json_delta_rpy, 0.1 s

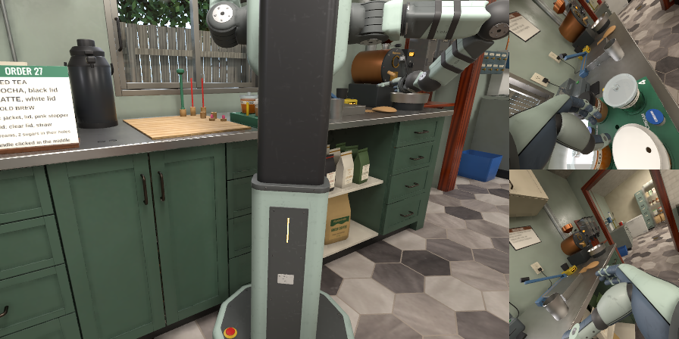R 416 -378 1092, 76 63 -18, 64 -77 0, 81, tips 13 -16 101, 18 94 102, 3 95 103, -11 95 99. L 471 117 1089, 1 -3 -100, -94 33 -2, 26, tips 13 -20 105, 20 -59 105, 5 -58 105, -8 -33 55. Base. Camera -902 2 1131, 95 12 -30, 12 -99 1

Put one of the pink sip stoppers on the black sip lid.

{"left": {"position": {"x": -3.8, "y": 21.5, "z": -3.1}, "rotation": {"roll": 0.2, "pitch": 0.0, "yaw": 0.0}}}
